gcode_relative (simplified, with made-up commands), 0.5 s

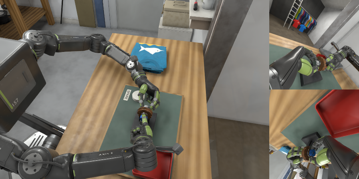R 596 30 94, -30 95 -1, 3 0 -100, 24, tips 15 28 124, 24 66 126, 6 68 126, -10 40 66, -21 39 60. L 592 96 93, -1 -97 -24, -100 3 -6, 15, tips 16 -33 124, 24 -63 125, 6 -62 124, -10 -43 56, -22 -42 51. Base. Camera 664 -398 742, -16 65 -74, 97 25 1

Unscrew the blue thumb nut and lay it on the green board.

T1 G91 G1 X-1.7 Y-0.1 Z0.5 A0.1 B-34.0 C0.2 S5.8
T1 M100 (thumb) 1.4 13.0 -4.4
T1 M100 (index) -0.7 -8.5 -2.8
T1 M100 (middle) 0.2 -9.6 -3.1
T1 M100 (ring) 0.0 -0.2 -2.4
T1 M100 (little) -0.1 0.3 -2.5
T2 G91 G1 X1.1 Y-0.8 Z0.3 A0.7 B32.5 C0.1 S0.1
